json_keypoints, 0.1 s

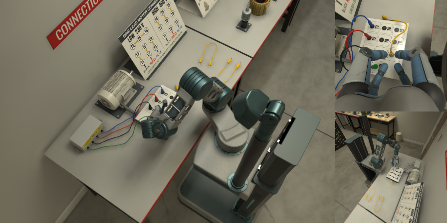R 373 76 118, 16 -58 -80, -78 43 -46, 33, tips 0 -27 157, 27 0 157, 0 25 157, -25 0 157. Base. Camera -76 613 1539, 29 -36 -89, -83 -55 -5
{"arm": {"points": [354.4, 145.6, 213.9, 393.6, 64.8, 130.1, 352.5, 87.4, 105.7], "thumb": [0.0, -26.5, 157.1], "index": [26.6, 0.0, 157.0], "middle": [0.0, 25.4, 157.0], "ring": [-25.4, 0.0, 156.7]}, "base": [0.0, 0.0, 0.000]}

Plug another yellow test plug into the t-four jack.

{"arm": {"points": [354.3, 145.4, 216.0, 394.1, 64.3, 132.5, 352.0, 88.2, 107.1], "thumb": [0.0, -26.8, 157.1], "index": [27.2, 0.0, 156.9], "middle": [0.0, 27.1, 157.6], "ring": [-27.1, 0.0, 157.3]}}
